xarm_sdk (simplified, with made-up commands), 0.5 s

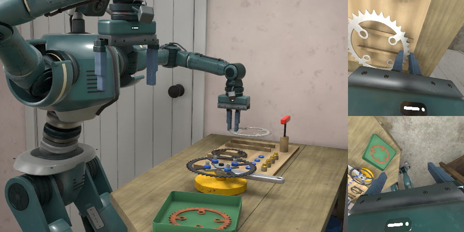R 436 -400 1206, 0 1 -100, -39 -92 0, 110. L 365 482 929, 0 0 -100, -100 0 0, 16. Base. Camera 945 -1261 1339, -42 89 -20, 90 43 1
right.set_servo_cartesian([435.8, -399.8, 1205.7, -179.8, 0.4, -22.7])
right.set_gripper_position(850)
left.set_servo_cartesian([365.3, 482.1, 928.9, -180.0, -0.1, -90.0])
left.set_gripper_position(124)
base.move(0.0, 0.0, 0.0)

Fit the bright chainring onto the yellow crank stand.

right.set_servo_cartesian([435.8, -400.0, 1205.7, -179.8, 0.4, -22.7])
left.set_servo_cartesian([374.7, 393.6, 965.8, -179.9, -0.1, -89.9])
left.set_gripper_position(1)
